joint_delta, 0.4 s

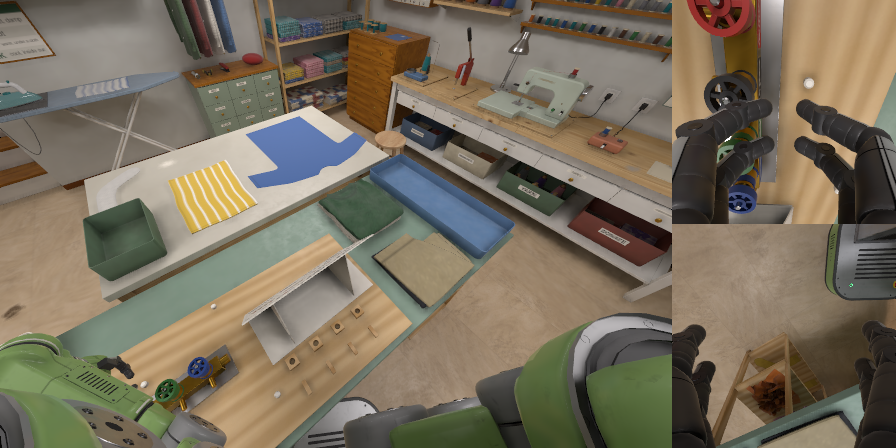R joints 85 -50 86 73 125 141 -50, 105 -496 186, 0 0 -100, 0 100 0, 126, tips 18 -74 147, 18 74 147, -18 74 147, -18 -74 147. L joints 61 -21 48 87 117 151 -89, 243 497 141, 0 0 -100, 82 58 0, 19, tips 18 17 145, 18 -18 145, -18 -16 145, -18 18 145. Torso joints 827. Base. Camera 108 -8 850, 65 -7 -76, -10 -99 0

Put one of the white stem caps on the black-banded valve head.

Ri500500500m500500500r500500500 L465656294508577403945506t500503502i500497502m500496502r500503502 B500500500
